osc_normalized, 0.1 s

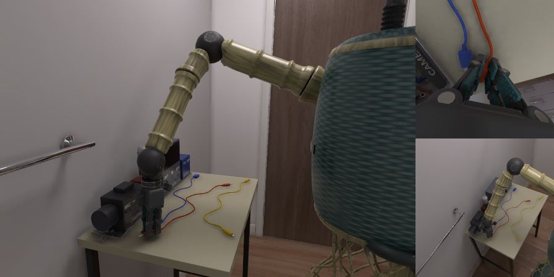R 680 50 32, 2 3 -100, -77 64 1, 12. Base. Camera 311 733 495, 25 -95 -20, -97 -26 0

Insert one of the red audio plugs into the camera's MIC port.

[-0.002, -0.004, 0.042, 0.000, -0.002, -0.175, 0.99, 0.000, 0.000, 0.000]
